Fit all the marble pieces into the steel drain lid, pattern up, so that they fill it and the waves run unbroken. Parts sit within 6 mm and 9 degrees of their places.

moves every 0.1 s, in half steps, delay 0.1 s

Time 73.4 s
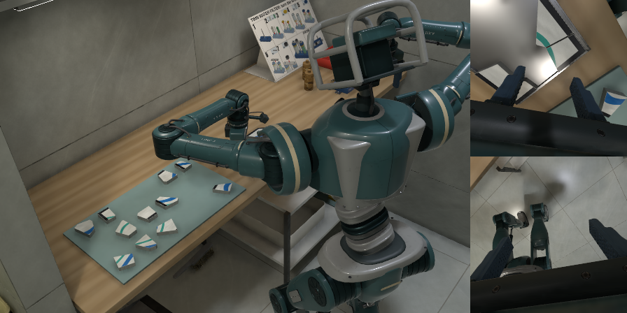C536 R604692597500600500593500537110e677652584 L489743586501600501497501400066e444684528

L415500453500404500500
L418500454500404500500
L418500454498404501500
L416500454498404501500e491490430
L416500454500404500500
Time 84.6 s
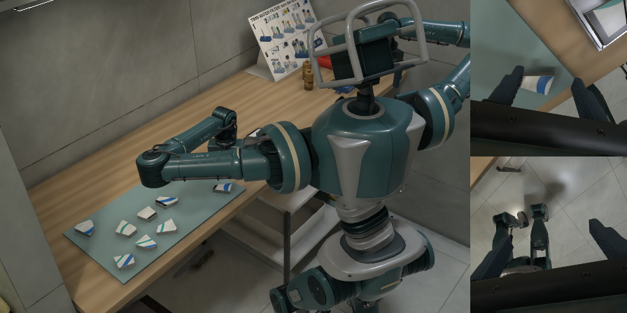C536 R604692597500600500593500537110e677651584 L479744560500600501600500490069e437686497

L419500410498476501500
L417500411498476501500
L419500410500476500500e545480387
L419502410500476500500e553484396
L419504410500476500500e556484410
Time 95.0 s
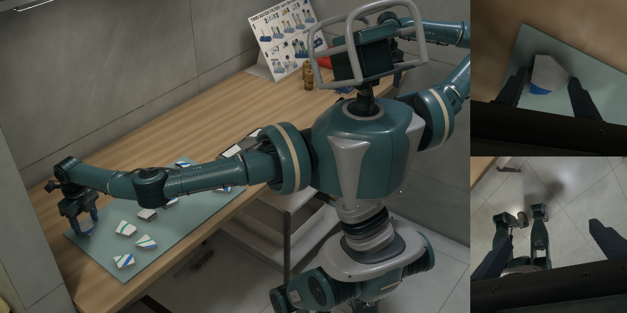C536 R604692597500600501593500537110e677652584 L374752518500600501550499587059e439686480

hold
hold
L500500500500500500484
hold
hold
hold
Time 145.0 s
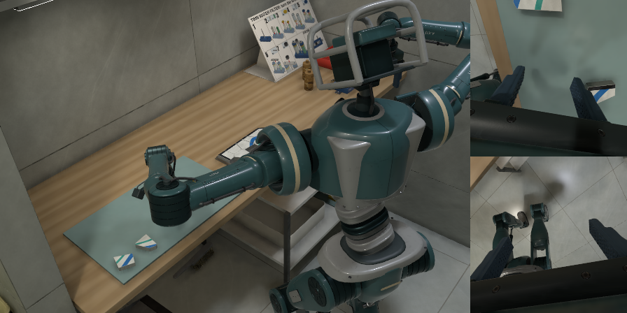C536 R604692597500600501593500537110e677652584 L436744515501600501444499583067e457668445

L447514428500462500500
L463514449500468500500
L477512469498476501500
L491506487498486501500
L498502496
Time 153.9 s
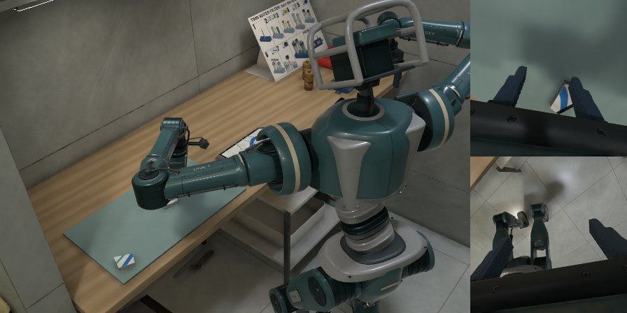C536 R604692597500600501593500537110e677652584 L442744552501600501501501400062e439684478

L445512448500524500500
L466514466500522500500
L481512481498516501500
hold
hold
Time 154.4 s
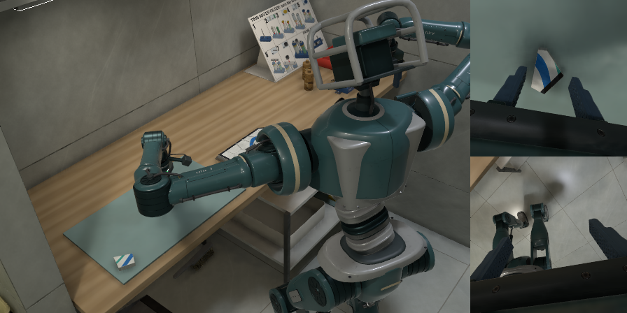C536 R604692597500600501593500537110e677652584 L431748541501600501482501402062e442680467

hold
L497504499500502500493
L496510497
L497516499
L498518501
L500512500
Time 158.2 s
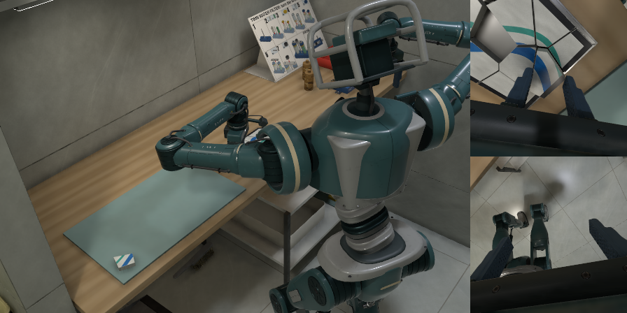C536 R604692597500600501593500537110e677651584 L491747589501600501475501403044e445694528

L498508501
L500512500
L499514498
L500510500
L500506500
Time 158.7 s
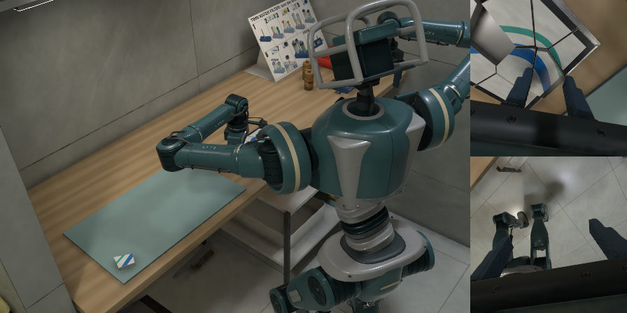C536 R604692597500600501593500537110e677651584 L490749589501600500475500403044e446695528

hold
hold
hold
L500500500500500500517
hold
hold
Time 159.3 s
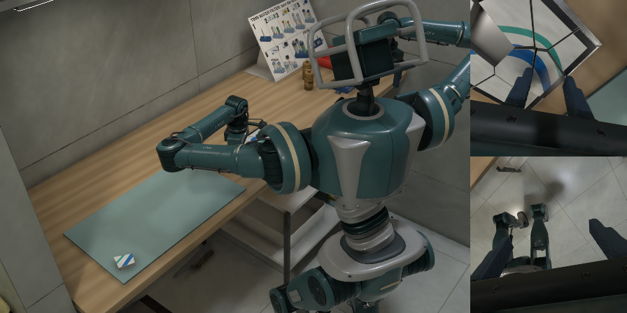C536 R604692597500600501593500537110e677651584 L490750589501600500475500403048e446696528

hold
L500494500
L500484500
L497476495500494500500
L490476485500484500500
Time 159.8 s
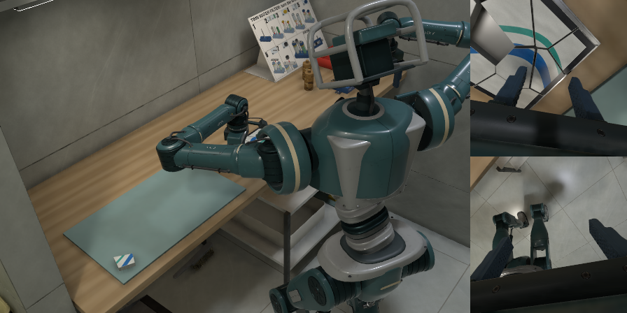C536 R604692597500600501593500537110e677651584 L490749589501600500475500403061e446695528

L476480468500470500500
L460486447500456500500
L445492428500446500500
L433496414500444500500
L426498406500446500500
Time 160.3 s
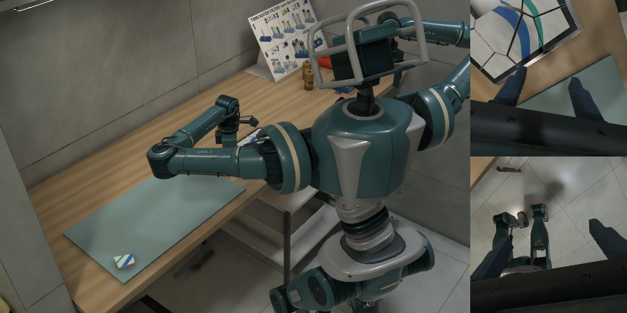C536 R604692597500600500593500537110e677651584 L481744578501600501508500400061e440692514

L424500402500444500500
L427498403500444500500
L428500405497446499500
L427500403497446499500
L427500403500446500500
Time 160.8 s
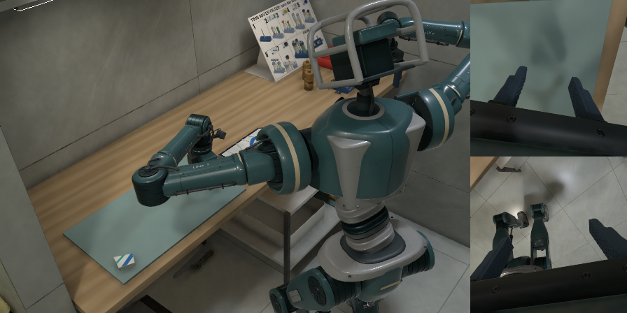C536 R604692597500600500593500537110e677651584 L461744552501600501558500418061e439684479

L424500402500444500500e544462392
L425500404498446501500
L425500404498444501500
L427500403500444500500
L427500403500446500500
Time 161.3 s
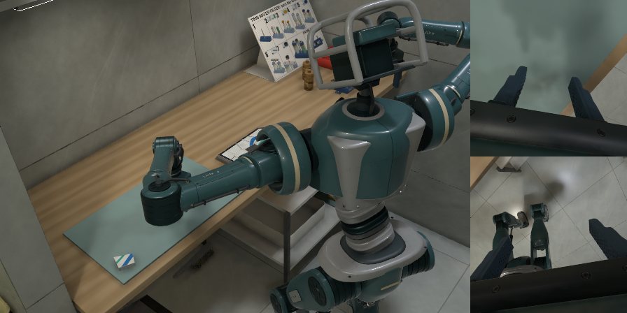C536 R604692597500600500593500537110e677652584 L440744525501600501591500459061e451674452

L427500403498446501500e543482454
L425502404498444501500e536494462
L425504404500444500500
L431508410500446500500
L441512421498446501500
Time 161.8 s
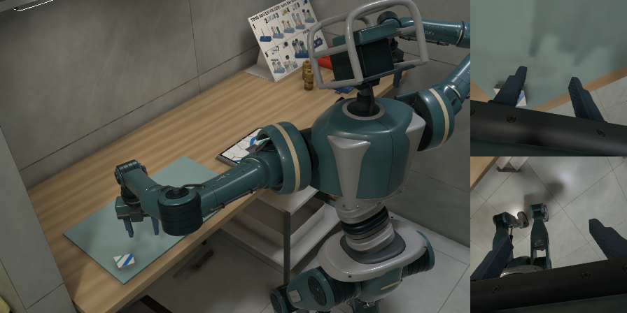C536 R604692597500600501593500537110e677651584 L419744498501600501599499512061e462669439

L453514439499452503500
L470514462501466502500
L485510481500480500500
L494504494
L499500498498498501500
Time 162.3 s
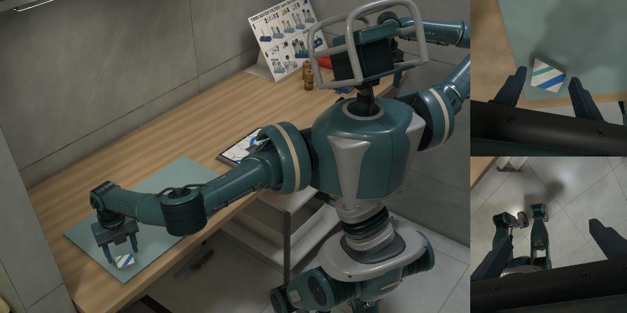C536 R604692597500600501593500537110e677651584 L408747484500600502588499548061e463668438

L500500500
hold
hold
L503504501
L506510503
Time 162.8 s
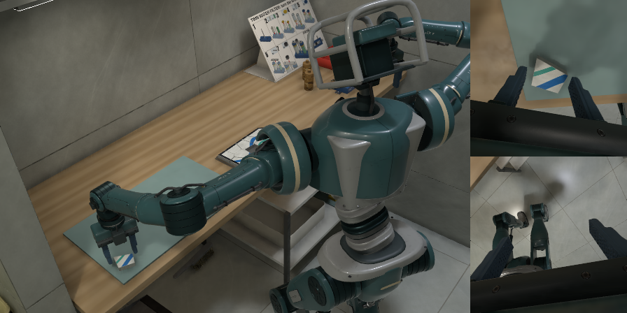C536 R604692597500600501593500537110e677651584 L408748484500600501587500549061e463668439

L505516502
L501520502e496508502
L500514500e499512498
Le503506496
hold
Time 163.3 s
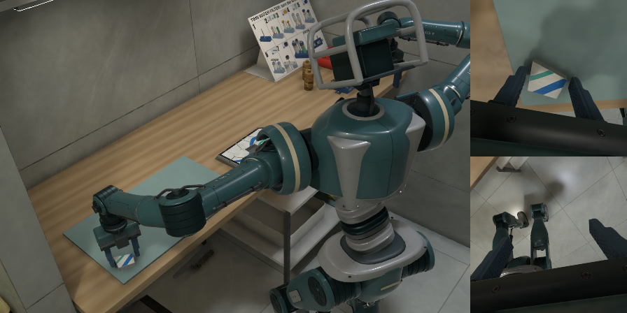C536 R604692597500600501593500537110e677652584 L408751484500600501587500549061e463670439

hold
L500500500500500500483
hold
hold
hold
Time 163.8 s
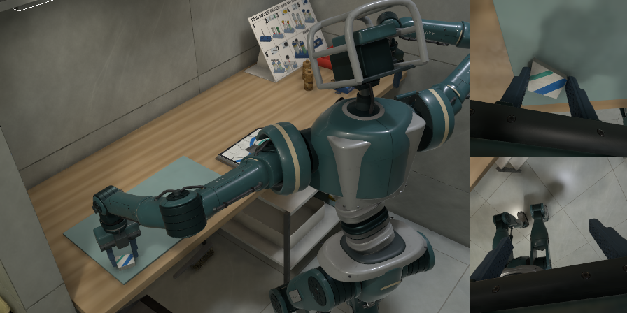C536 R604692597500600501593500537110e677652584 L408751484500600501587500549050e463670439

L500498500
L500486500
L501476502500502500493
L507472510500510500504
L517470523500522500500
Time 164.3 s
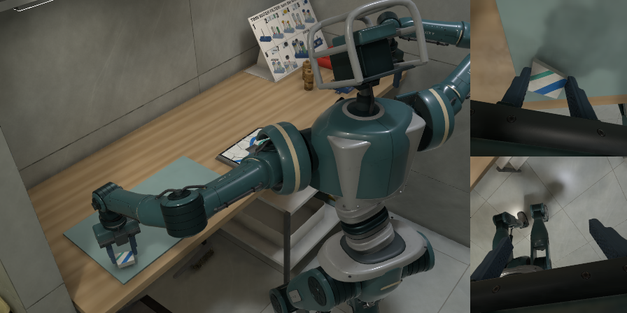C536 R604692597500600501593500537110e677652584 L409748485499600501588500547050e464669438

L532476542500540500500
L548486563500554500500
L564492584500560500500
L573494597499562498500e475512521
L579498603501562497500e464520531
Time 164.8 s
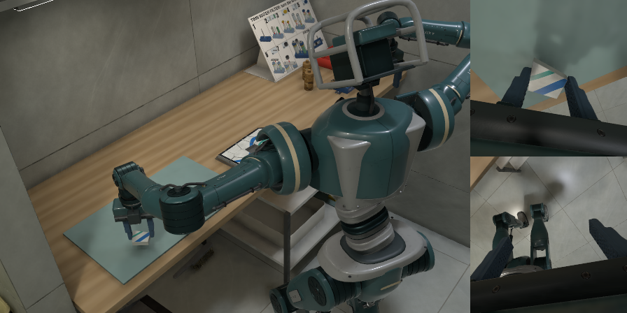C536 R604692597500600501593500537110e677652584 L422743501499600501600501504050e463668439

L579500603502560499500e458520541
L579500603500562500500e450524554
L578500601500560500500
L579500603502560499500
L580500602500562500500
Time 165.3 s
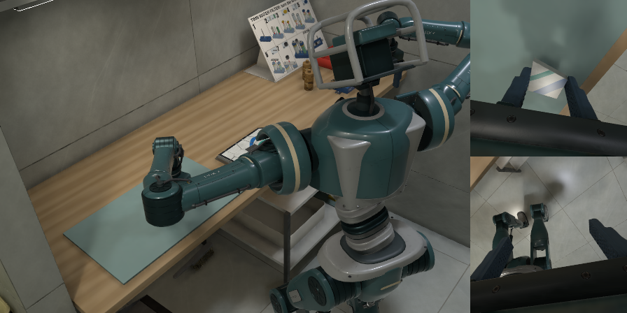C536 R604692597500600501593500537110e677651584 L444743529500600501585501448050e450674452

L578500601500562500500
L578500601499560498500
L579500603501560497500
L579500603502560499500
L580500602500560500500e495530637
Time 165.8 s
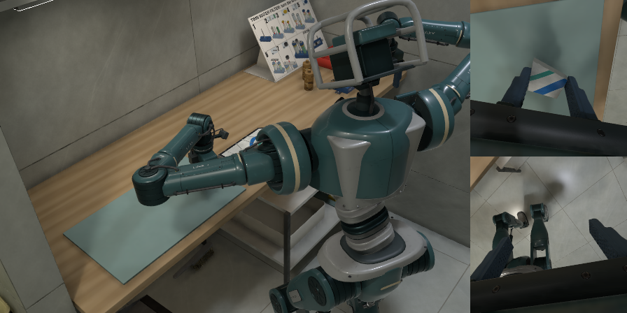C536 R604692597500600501593500537110e677651584 L464743555501600500546500411050e438686483

L579500603501560502500
L578498601503562501500
L580500602502562499500
L580504602502560499500
L577506599502560499500
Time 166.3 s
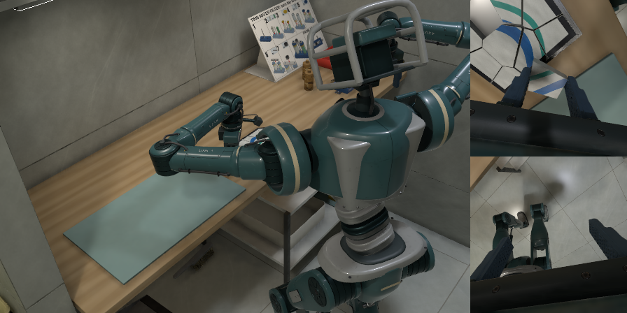C536 R604692597500600501593500537110e676652584 L488743586501600500483500401050e442693521

L567508586502560499500
L554512571502558499500
L538514550502546499500
L521514530500530500500
L508508514500514500500
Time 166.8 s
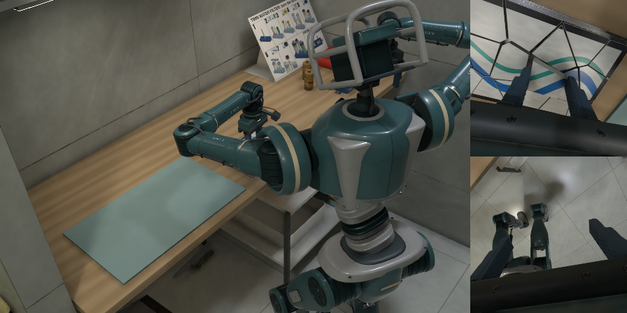C536 R604692597500600501593500537110e676652584 L503746604501600500440501420050e456695545

L502502504
hold
hold
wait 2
L500502500
L500504500503502501500
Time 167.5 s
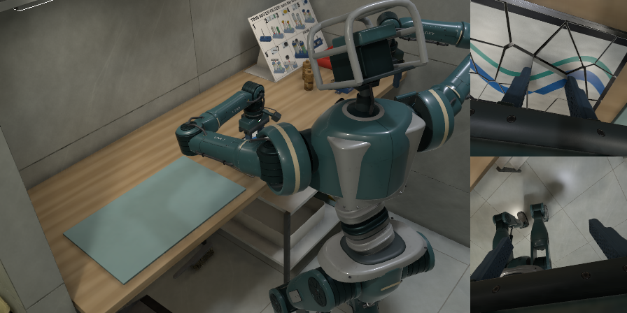C536 R604692597500600501593500537110e676652584 L504747606501600500435501424050e457695546

L500510500
L500512500
L500512500
L500510500
hold
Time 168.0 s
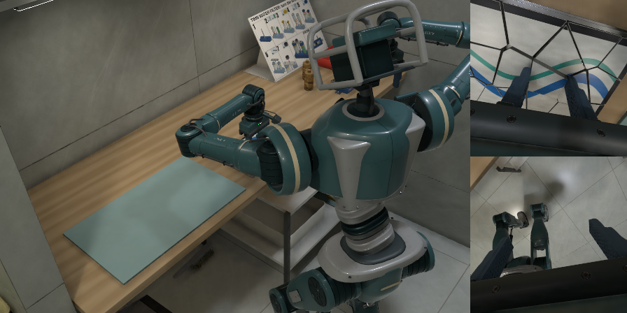C536 R604692597500600501593500537110e676652584 L504749606501600501434502425050e457696546

hold
L500500500500500500526
hold
hold
hold
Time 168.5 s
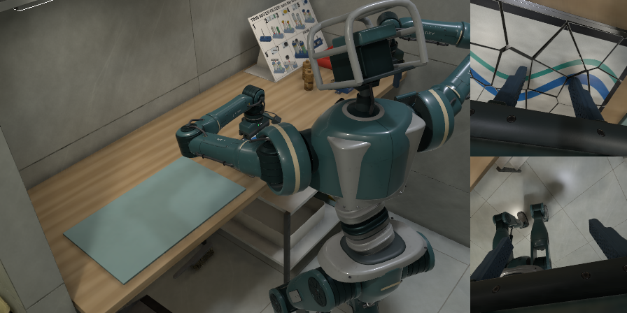C536 R604692597500600501593500537110e676652584 L504750606501600501434502425066e457697546

hold
hold
L500498500
L500486500
L497476499
L492478493
